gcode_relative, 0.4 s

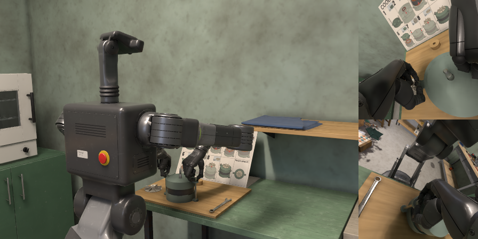R 404 -79 104, 0 0 -100, -97 25 0, 5, tips 17 33 106, 18 61 108, 6 44 74, -10 40 66, -21 39 60. L 404 79 103, 0 0 -100, -95 -30 0, 5, tips 18 -32 107, 18 -61 109, 6 -43 74, -10 -40 66, -21 -39 60. Base. Camera -832 -853 595, 82 56 -15, 56 -83 -2

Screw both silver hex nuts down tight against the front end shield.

T1 G91 G1 X0.9 Y0.2 Z0.2 A0.2 B-0.4 C-17.4 S1.0
T1 M100 (thumb) 0.0 1.4 -0.8
T1 M100 (index) -0.1 -1.5 -1.4
T2 G91 G1 X1.2 Y-0.8 Z-0.1 A0.1 B0.1 C-17.2 S0.0
T2 M100 (thumb) 0.9 -7.2 -5.7
T2 M100 (index) 2.2 7.0 -6.0
T2 M100 (middle) 0.0 0.2 -2.4
T2 M100 (ring) 0.1 0.3 -2.3
T2 M100 (little) 0.8 0.0 -3.1
